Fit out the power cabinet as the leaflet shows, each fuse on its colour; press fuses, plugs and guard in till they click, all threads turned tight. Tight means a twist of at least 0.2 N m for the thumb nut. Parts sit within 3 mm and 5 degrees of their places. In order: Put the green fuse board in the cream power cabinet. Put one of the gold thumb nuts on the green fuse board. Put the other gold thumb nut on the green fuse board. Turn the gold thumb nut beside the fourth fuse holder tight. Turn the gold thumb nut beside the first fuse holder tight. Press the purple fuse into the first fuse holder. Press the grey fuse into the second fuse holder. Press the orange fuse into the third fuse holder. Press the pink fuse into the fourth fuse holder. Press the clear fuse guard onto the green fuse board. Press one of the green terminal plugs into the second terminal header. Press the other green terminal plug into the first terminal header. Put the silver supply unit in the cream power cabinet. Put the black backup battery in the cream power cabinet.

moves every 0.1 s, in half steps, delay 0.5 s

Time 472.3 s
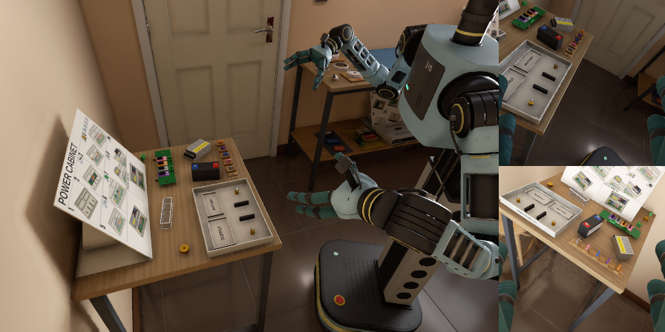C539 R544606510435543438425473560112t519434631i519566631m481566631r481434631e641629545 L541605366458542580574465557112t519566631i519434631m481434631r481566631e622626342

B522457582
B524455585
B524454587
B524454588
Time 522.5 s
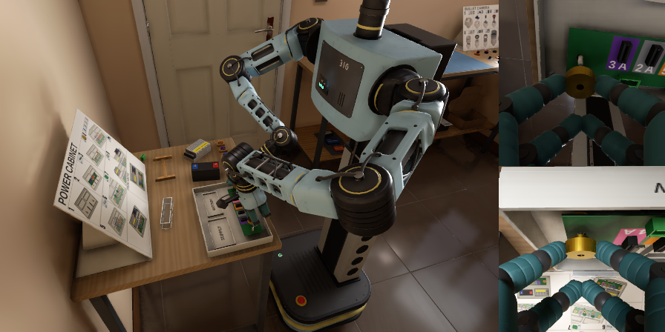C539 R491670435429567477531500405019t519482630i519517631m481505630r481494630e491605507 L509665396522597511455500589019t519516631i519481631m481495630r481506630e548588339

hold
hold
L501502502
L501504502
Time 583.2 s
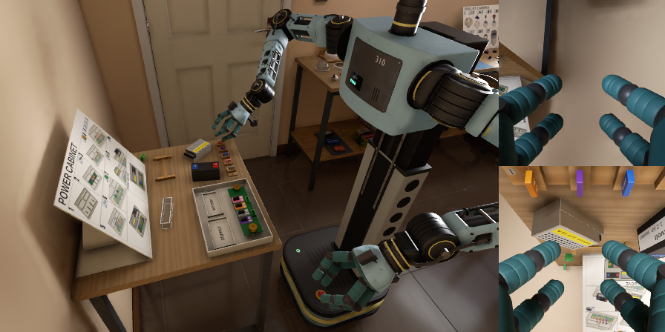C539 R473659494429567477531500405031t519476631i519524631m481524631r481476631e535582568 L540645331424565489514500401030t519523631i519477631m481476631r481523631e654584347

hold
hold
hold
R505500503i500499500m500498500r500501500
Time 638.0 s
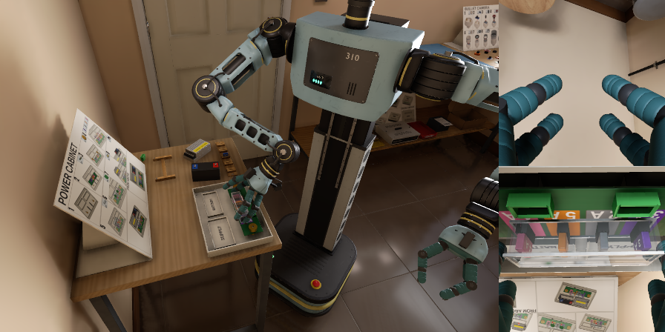C539 R493669413435573478531499405112t519434631i519566631m481566631r481434631e471608471 L599645334444564447568500427030t519523631i519477631m481476631r481523631e682583412

R499478502
R499476502
hold
R501492504
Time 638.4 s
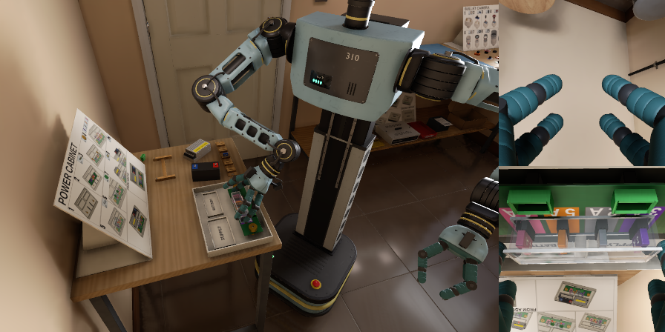C539 R493668413435573478531499405112t519434631i519566631m481566631r481434631e471608471 L599645334444564447568500427030t519523631i519477631m481476631r481523631e682583412

hold
R501498502
hold
R497498503500502500500t500506500i500494500m500494500r500506500
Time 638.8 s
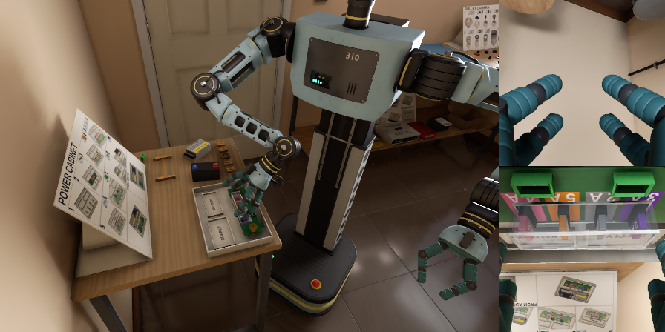C539 R493664413435573478531499405112t519434631i519566631m481566631r481434631e470606470 L599645334444564447568500427030t519523631i519477631m481476631r481523631e682583412

R485494513498504499500t500513500i500488500m500488500r500512500
R472492523498508499500t500512500i500488500m500488500r500512500
R453488537496508499500t500512500i500489500m500489500r500511500
R439490548496510499500t500512500i500489500m500489500r500511500
R427490556496510499500t500512500i500489500m500489500r500511500
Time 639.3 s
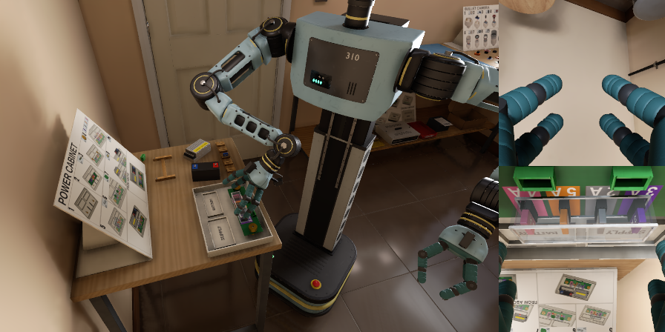C539 R493663413435573478531499405112t519434631i519566631m481566631r481434631e470606470 L599645334444564447568500427030t519523631i519477631m481476631r481523631e682583412

R419492562t500512500i500489500m500489500r500511500e457466580
R413492564498508501500t500512500i500489500m500489500r500511500
R410492567498508501500t500512500i500489500m500489500r500511500
R410494569498508501500t500512500i500489500m500489500r500511500
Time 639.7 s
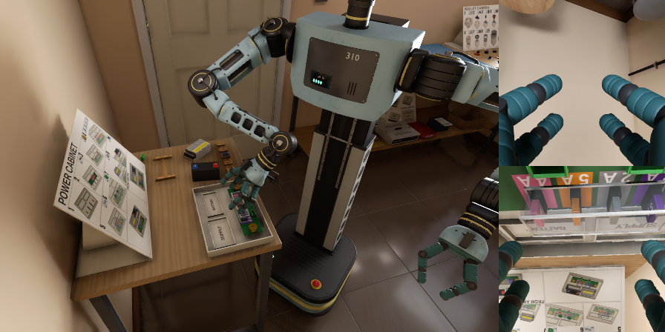C539 R488662417435573480527498404086t519450631i519552631m481552631r481448631e465604477 L599645334444564447568500427030t519523631i519477631m481476631r481523631e682583412

R410494569498506501500t500505500i500488500m500488500r500512500
R410496569498506501500t500505500i500489500m500489500r500511500
R410496567498506501500i500494500m500494500r500506500
R410498569498506499500t500504499i500494498m500494498r500506498
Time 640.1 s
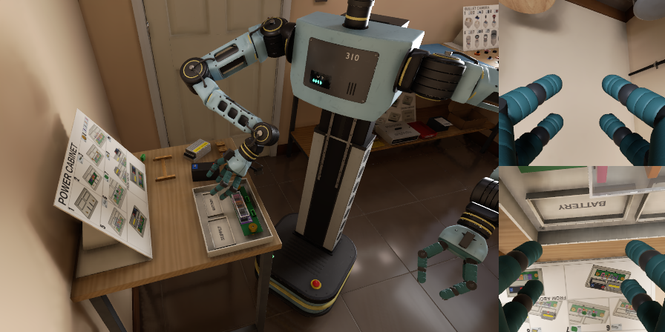C539 R474661427434573481522495403057t519466631i519539631m481539631r481461632e458598492 L598645334444564447568500427030t519523631i519477631m481476631r481523631e682583412

R410498569498506499500t500512497i500483495m500483495r500517495
R410498569498506501500t500501500i500499500m500499500r500501500
R410498569498506501500t500497501
R410500567498506501500
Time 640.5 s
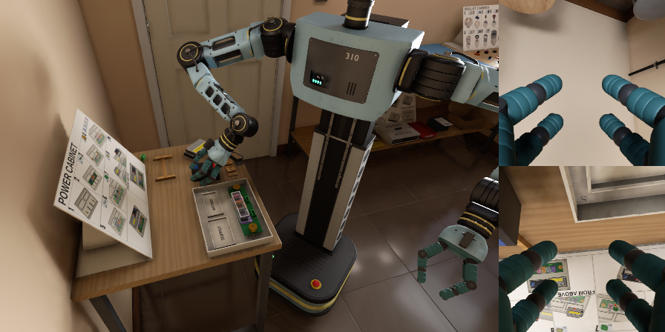C539 R458660438434573483519494402035t519475631i519526632m481526632r481474632e456591510 L598645334444564447568500427030t519523631i519477631m481476631r481523631e682583412

R410500567498506501500
R410502567498506501500
R412502569496506501500
R412504569496506499500
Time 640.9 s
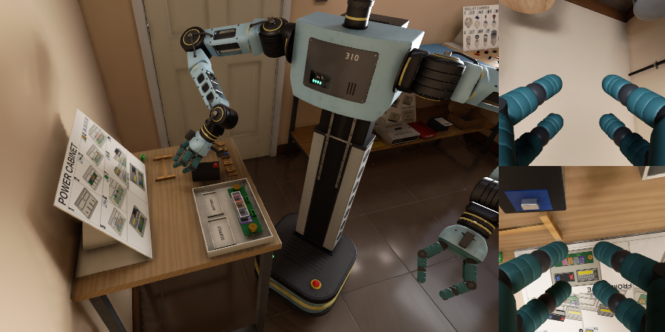C539 R442660450433573484515493401021t519481630i519518630m481518630r481482630e458585525 L598645334444564447568500427030t519523631i519477631m481476631r481523631e682583412

R414506568496506499500
R415510565498506499500
R422514561498506501500
R431518554498508501500
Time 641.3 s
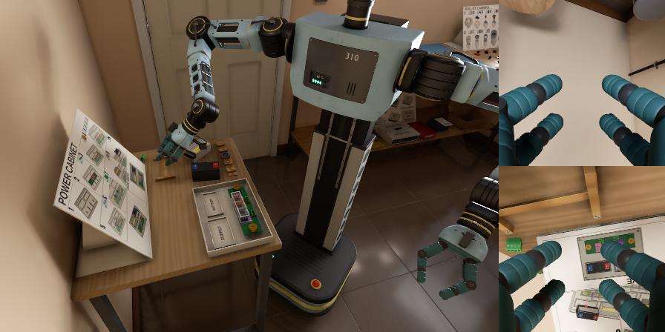C539 R426660461433573486512492401030t519477631i519523631m481523631r481477631e462580535 L598645334444564447568500427030t519523631i519477631m481476631r481523631e682583412

R443522545496508501500
R456526534
R468528526498504501500
R484528515
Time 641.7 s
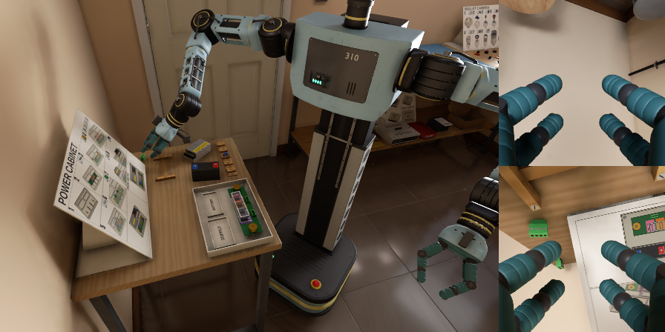C539 R411662472433573487508490401030t519477631i519523631m481523631r481477631e465577540 L598645334444564447568500427030t519523631i519477631m481476631r481523631e682583412

R492524509
R499516502
R501506502
hold
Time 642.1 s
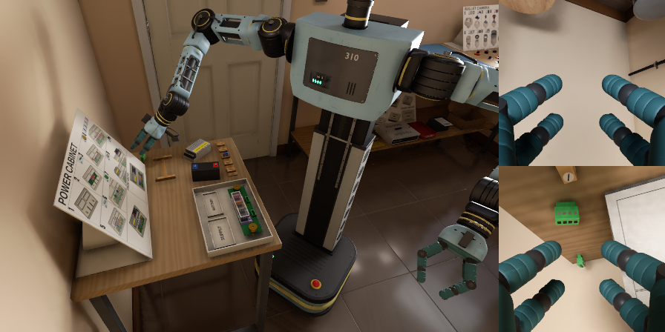C539 R401666480432573488504488401030t519477631i519523631m481523631r481477631e464578539 L598645334444564447568500427030t519523631i519477631m481476631r481523631e682583412

hold
hold
hold
hold
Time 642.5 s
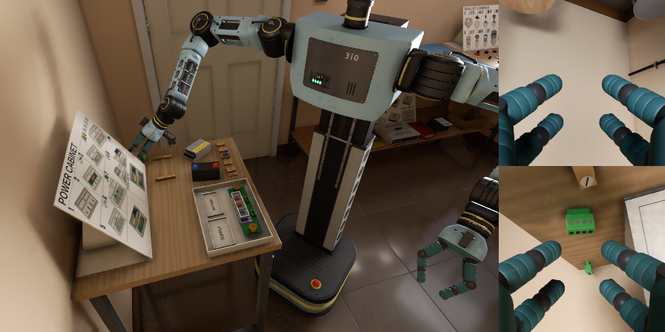C539 R399670481432573489504488401030t519477631i519523631m481523631r481477631e463579538 L598645334444564447568500427030t519523631i519477631m481476631r481523631e682583412

R502500499
R502504499
R504506499
R502508499
R502510501
R502510501
R502510501
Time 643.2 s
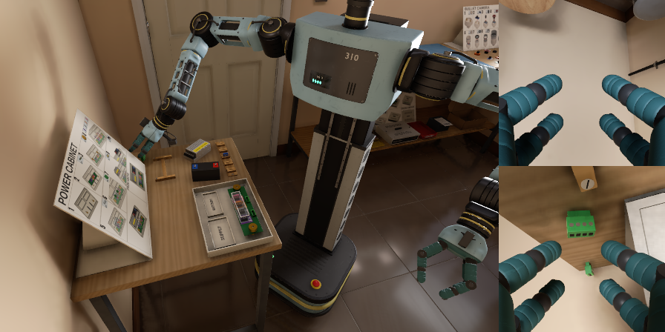C539 R399670481432573489504488401030t519477631i519523631m481523631r481477631e463579537 L598645334444564447568500427030t519523631i519477631m481476631r481523631e682583412

R502510501
R501510502
R501510502
hold
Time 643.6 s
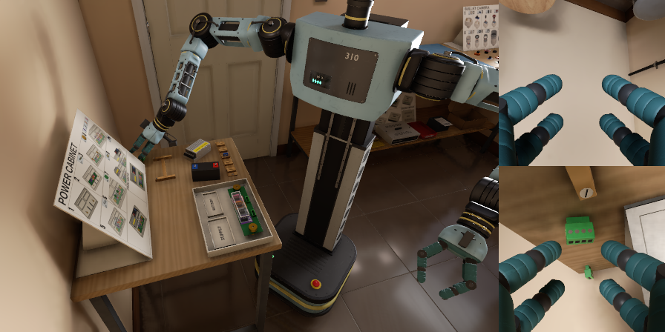C539 R399672481432573489504488401030t519477631i519523631m481523631r481477631e463580537 L598645334444564447568500427030t519523631i519477631m481476631r481523631e682583412

R502504501
hold
hold
hold
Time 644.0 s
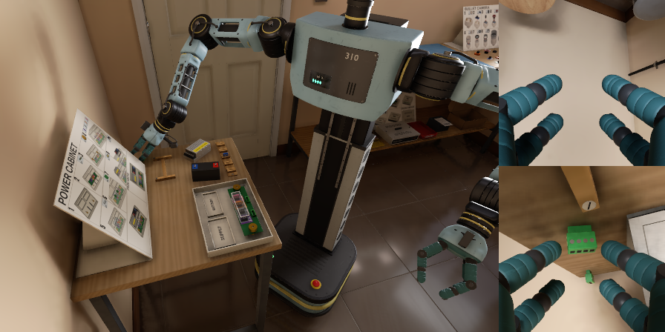C539 R399674481432573489504488401030t519477631i519523631m481523631r481477631e462581536 L598645334444564447568500427030t519523631i519477631m481476631r481523631e682583412

R500498500
hold
Rt500505500i500495500m500495500r500505500
hold
Rt500505500i500495500m500495500r500505500
